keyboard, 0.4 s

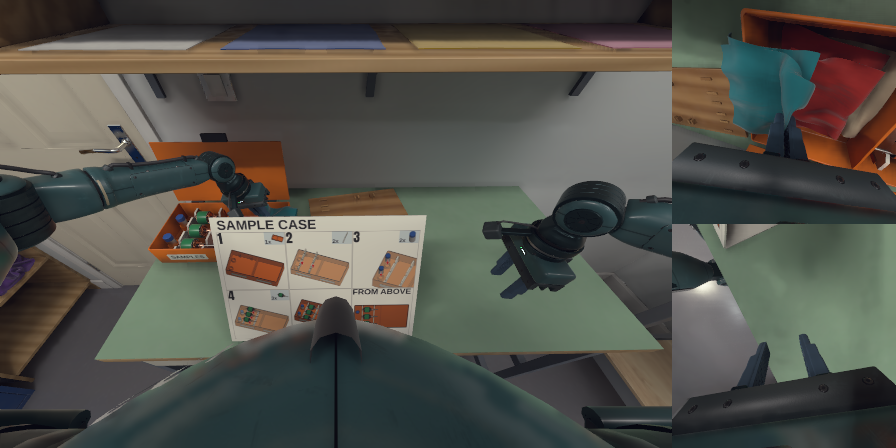R 345 422 221, 0 100 0, 9 0 100, 42. L -217 485 474, 25 95 20, -97 23 9, 3. Base. Head 0 48. Camera 576, 0 74 67, 100 0 0

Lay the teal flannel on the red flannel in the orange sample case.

L> a17 f15 w1 k1 j2 x3
